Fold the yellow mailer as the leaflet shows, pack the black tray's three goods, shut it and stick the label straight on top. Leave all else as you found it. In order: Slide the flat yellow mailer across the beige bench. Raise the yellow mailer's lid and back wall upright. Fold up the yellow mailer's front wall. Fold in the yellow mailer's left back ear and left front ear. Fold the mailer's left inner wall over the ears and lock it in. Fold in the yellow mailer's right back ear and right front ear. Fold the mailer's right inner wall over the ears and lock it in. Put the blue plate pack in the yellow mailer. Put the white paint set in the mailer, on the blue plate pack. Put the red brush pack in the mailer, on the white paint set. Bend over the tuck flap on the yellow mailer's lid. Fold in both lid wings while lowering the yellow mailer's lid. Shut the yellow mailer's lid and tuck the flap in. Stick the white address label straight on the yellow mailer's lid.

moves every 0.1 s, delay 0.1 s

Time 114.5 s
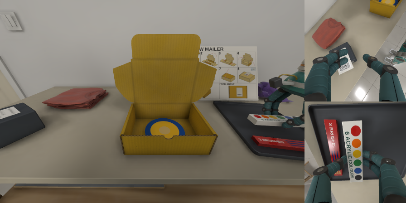C527 R604549318501600501509499600031t500475645i512523647m488523646e632484249 L394515290541577550556522420036t500527646i512474646m488475646e365490189 E500528

R471468488499499500500
R462472486
R455478485499498500500
R450483486499496501500
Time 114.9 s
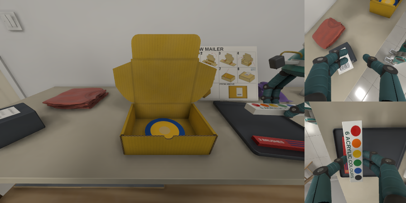C527 R592537314501600501509499600031t500475645i512523647m488523646e632479250 L394515290541577550556522420036t500527646i512474646m488475646e365490189 E500528

R446489487499495501500
R445493489499495500500
R444496491499496500500
R443497494500497500500
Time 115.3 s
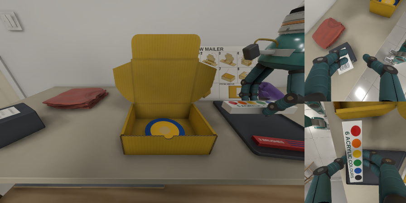C527 R566532307501600500501500600031t500475645i512523647m488523646e626482260 L394515290541577550556522420036t500527646i512474646m488475646e365490189 E500528

R443499497500498501500e465508533
R443501499499498501500e462500533
R444502502e460496531
R447502505e458499528
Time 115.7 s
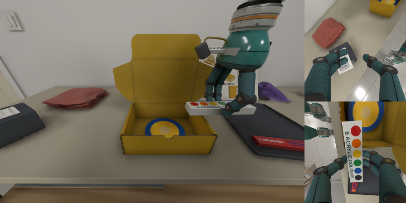C527 R540532306500600500498500600031t500475645i512523647m488523646e610485274 L394515290541577550556522420036t500527646i512474646m488475646e365490189 E500528

R453503507e459503522
R458503509
R465502513
R472503514
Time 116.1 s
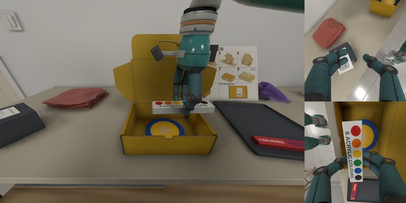C527 R522533309500600500498500600031t500475645i512523647m488523646e592485285 L394515290541577550556522420036t500527646i512474646m488475646e365490189 E500528

R480502512
R487501508
R494501504
hold
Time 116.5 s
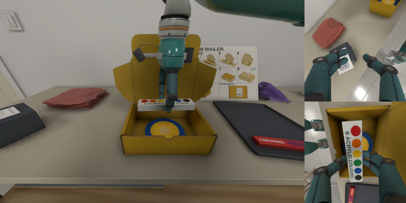C527 R512534314500600500498500600031t500475645i512523647m488523646e582486288 L394515290541577550556522420036t500527646i512474646m488475646e365490189 E500528

hold
hold
R500505503
R500511506
R500516506
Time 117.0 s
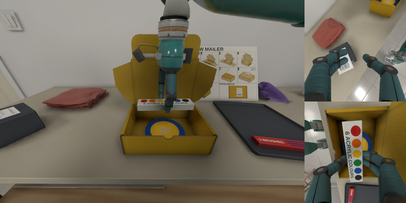C527 R512535315500600500498500600031t500475645i512523647m488523646e581486288 L394515290541577550556522420036t500527646i512474646m488475646e365490189 E500528

R500520505
R500524504
R500525502
R500526501
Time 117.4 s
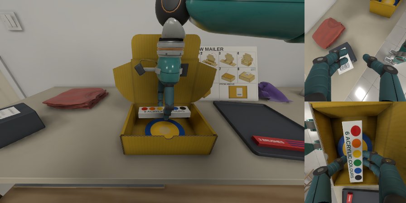C527 R512543317500600500498500600031t500475645i512523647m488523646e580490287 L394515290541577550556522420036t500527646i512474646m488475646e365490189 E500528

R500527500500501500500
R500522500
R500515500
R500508500
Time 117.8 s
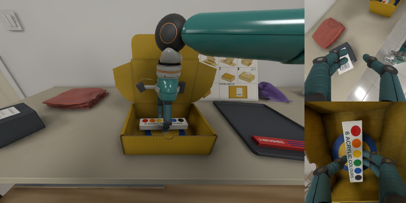C527 R512554317500600500499500600031t500475645i512523647m488523646e579496285 L394515290541577550556522420036t500527646i512474646m488475646e365490189 E500528

hold
hold
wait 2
R501501500
R500503500
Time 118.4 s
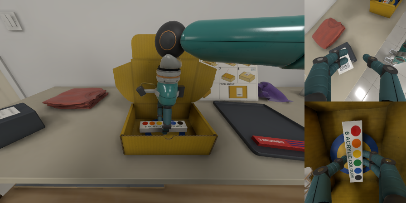C527 R512557317500600500499500600031t500475645i512523647m488523646e579497285 L394515290541577550556522420036t500527646i512474646m488475646e365490189 E500528

R500505500
R500505500
R500505500
R500500500
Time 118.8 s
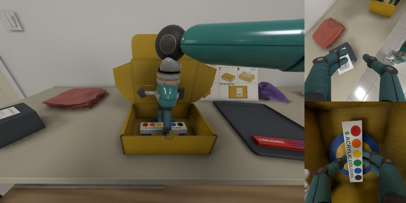C527 R512558317500600500499500600031t500475645i512523647m488523646e579498285 L394515290541577550556522420036t500527646i512474646m488475646e365490189 E500528

hold
hold
hold
hold
hold
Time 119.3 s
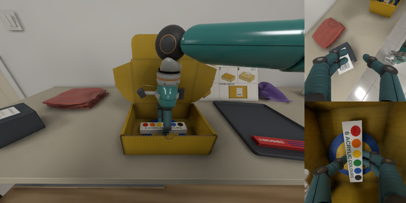C527 R512558317500600500499500600031t500474645i512523647m488523646e579498285 L394515290541577550556522420036t500527646i512474646m488475646e365490189 E500528

Rt500507498i500494498m500496499
Rt500502500i500498500m500499500
Rt500499500i500501500m500501500
Rt500498500i500502500m500502500
Rt500497500i500504500m500504500
Rt500496500i500506500m500505500
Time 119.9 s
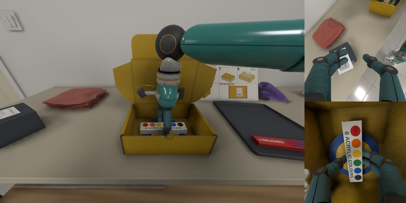C527 R512558317500600500499500600035t500472645i512524647m488524646e579498285 L394515290541577550556522420036t500527646i512474646m488475646e365490189 E500528

Rt500495500i500508500m500506500
Rt500497500i500508500
Ri500507500
hold
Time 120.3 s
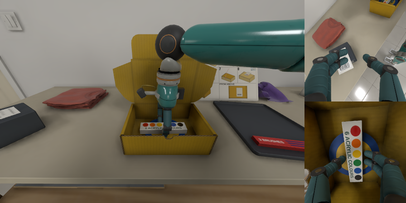C527 R512558317500600500499500600045t500468645i512531647m488530646e579498285 L394515290541577550556522420036t500527646i512474646m488475646e365490189 E500528

hold
Ri500499500
Ri500497500
hold
R500498500
R500490500
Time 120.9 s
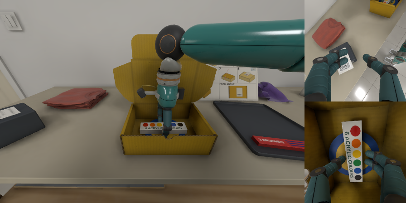C527 R512558317500600500499500600047t500468645i512532647m488531646e579498285 L394515290541577550556522420036t500527646i512474646m488475646e365490189 E500528

R500481500
R500471500
R501465499
R504464498
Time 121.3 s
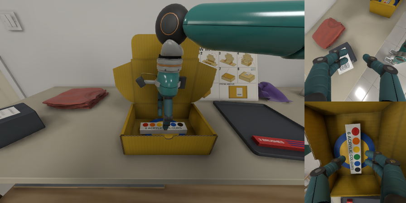C527 R512548317500600500499500600046t500468645i512532647m488531646e580494286 L394515290541577550556522420036t500527646i512474646m488475646e365490189 E500528

R509467496t500495500i500504500m500505500
R518471492
R528476487i500504500
R541483484
